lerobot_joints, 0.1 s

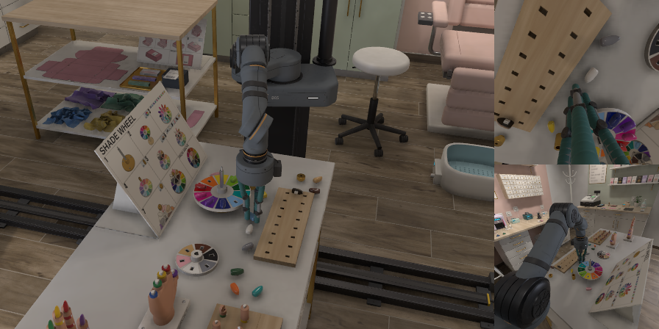R joints 51 -53 57 70 -17 63 -77, 626 -104 23, 0 0 -100, 88 -47 0, 19. Torso joints 703. Base. Camera 1769 -139 985, -82 1 -57, 1 100 1
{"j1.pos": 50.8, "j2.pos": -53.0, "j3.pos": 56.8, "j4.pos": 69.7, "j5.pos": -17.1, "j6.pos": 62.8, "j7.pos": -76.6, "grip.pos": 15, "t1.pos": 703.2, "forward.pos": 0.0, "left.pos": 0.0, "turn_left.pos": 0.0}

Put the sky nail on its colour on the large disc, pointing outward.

{"j1.pos": 50.8, "j2.pos": -53.0, "j3.pos": 56.3, "j4.pos": 69.9, "j5.pos": -17.2, "j6.pos": 63.2, "j7.pos": -76.0, "grip.pos": 0, "t1.pos": 703.2, "forward.pos": 0.0, "left.pos": -0.2, "turn_left.pos": 0.0}
